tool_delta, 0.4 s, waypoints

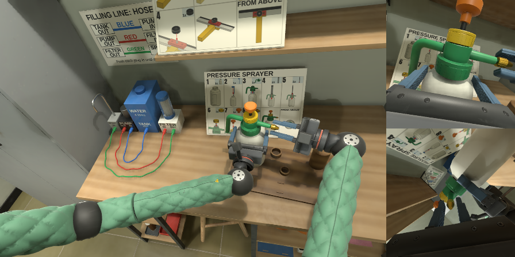R 165 603 505, -86 0 51, -31 79 -52, 27. L 89 659 546, 33 -1 95, 95 0 -33, 104. Base. Camera 842, -14 73 67, 98 19 0

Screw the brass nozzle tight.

R500500500500500500473 L497500499500499500486 B500500500
